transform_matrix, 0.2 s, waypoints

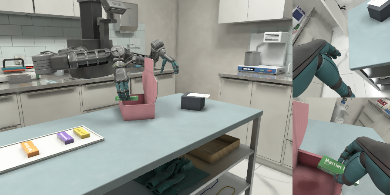R 534 -395 114, 15 9 -98, 50 -87 0, 30, tips 15 25 124, 21 70 126, 4 71 125, -12 70 122. L 489 249 155, 0 0 -100, -100 0 0, 96, tips 15 12 123, 21 -106 124, 4 -106 125, -13 -107 122. Base. Camera 1095 -1265 356, -45 86 -24, 89 46 -1
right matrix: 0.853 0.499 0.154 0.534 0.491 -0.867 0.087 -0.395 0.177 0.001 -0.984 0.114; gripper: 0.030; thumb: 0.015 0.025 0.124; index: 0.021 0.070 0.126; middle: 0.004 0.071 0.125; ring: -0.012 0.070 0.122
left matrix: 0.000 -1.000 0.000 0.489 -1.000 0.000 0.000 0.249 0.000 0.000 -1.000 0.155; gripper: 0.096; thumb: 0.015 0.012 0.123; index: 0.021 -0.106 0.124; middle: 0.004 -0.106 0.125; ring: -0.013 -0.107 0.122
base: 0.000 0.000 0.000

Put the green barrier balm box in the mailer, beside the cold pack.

right matrix: 0.787 0.600 0.142 0.544 0.591 -0.800 0.105 -0.343 0.177 0.001 -0.984 0.113; gripper: 0.015; thumb: 0.015 0.035 0.122; index: 0.021 0.064 0.124; middle: 0.004 0.069 0.125; ring: -0.012 0.069 0.121
